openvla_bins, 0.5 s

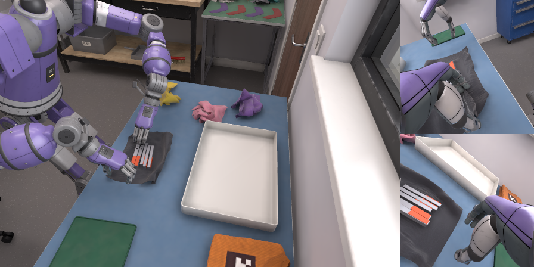R -268 133 845, -4 72 70, 99 9 -4, 56, tips 15 11 124, 21 82 126, 4 82 125, -12 83 122. L -252 0 1053, -29 63 71, 11 -72 68, 64, tips 15 -7 125, 21 -86 125, 4 -86 125, -12 -87 122. Base. Camera 762, 3 -72 -69

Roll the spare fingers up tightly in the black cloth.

128 128 128 128 128 128 147 128 128 128 128 128 128 128 128 128 128 128 128 126 140 117 128 128 128 168 128 128 128 128 128 128 128 128 128 128 128 128 128 128 128
